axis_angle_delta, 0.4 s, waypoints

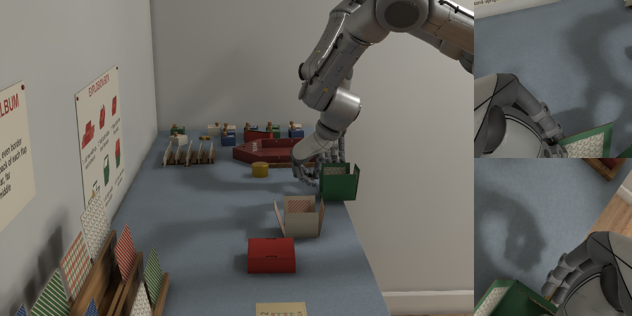R 523 -105 93, -1 69 -72, 1 -72 -69, 21, tips 16 32 134, 25 69 135, 7 69 135, -11 70 131. L 587 -16 70, -22 -43 -88, -97 -1 25, 0, tips 17 -43 134, 24 -56 135, 7 -56 135, -11 -51 131. Base. Camera 744 1726 591, 2 -97 -26, -100 -1 -3

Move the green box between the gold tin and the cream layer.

right position: -0.6 -4.8 3.4; rotation: -0.70 -0.29 0.66 14.4; gripper: 3.2; thumb: -0.1 -0.7 0.0; index: 0.0 0.8 0.0; middle: 0.0 0.8 0.0; ring: 0.0 0.7 0.0
left position: 4.3 0.1 0.1; thumb: -0.1 -1.2 -0.4; index: 0.0 0.7 -0.3; middle: -0.1 0.5 -0.3; ring: 0.0 0.0 0.0
base: 0.0 0.0 0.0
